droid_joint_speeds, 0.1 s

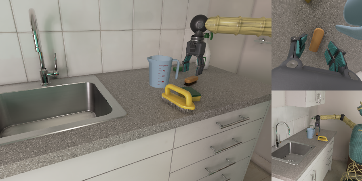R joints 112 45 75 95 -75 -90 -60, 787 -238 989, 0 0 -100, 95 30 0, 68. Torso joints 529. Camera 81 448 1271, 82 -41 -40, -44 -90 3

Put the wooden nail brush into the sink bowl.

[-0.09, 0.01, -0.10, 0.05, -0.05, 0.16, 0.10, 0.40, -0.001]
